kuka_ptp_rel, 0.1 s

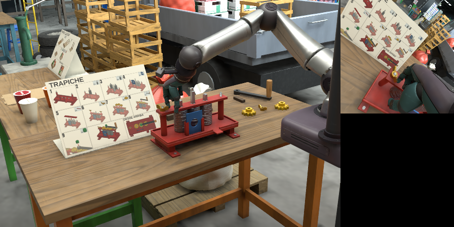R joints -5 61 75 94 81 -79 -79, 472 382 176, 0 0 -100, 100 0 0, 27, tips 15 18 124, 14 76 125, 6 43 74, -10 41 66, -22 39 59. Torso joints 739. Base. Camera -736 1048 707, 81 -44 -37, -49 -87 -5

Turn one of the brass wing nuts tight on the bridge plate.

PTP_REL {A1 -0.49, A2 0.22, A3 0.08, A4 -0.38, A5 -0.08, A6 -0.34, A7 0.03}
GRIP(11.8)
SET_index({index_x 0.6, index_y -0.9, index_z -0.1})
